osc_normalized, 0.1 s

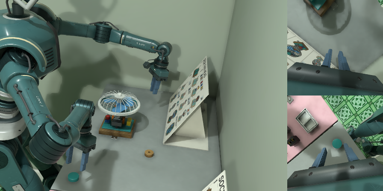R 229 -248 67, -13 -16 -98, -76 65 0, 55. L 578 239 112, -16 -5 -99, -27 96 0, 21. Base. Camera 274 -1269 882, 15 87 -46, 99 -13 8

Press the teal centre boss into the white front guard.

[-0.013, -0.005, -0.023, 0.001, -0.003, -0.043, 0.00, 0.000, 0.000, 0.000, -0.002, 0.003, 0.000, 0.62, 0.000, 0.000, 0.000]
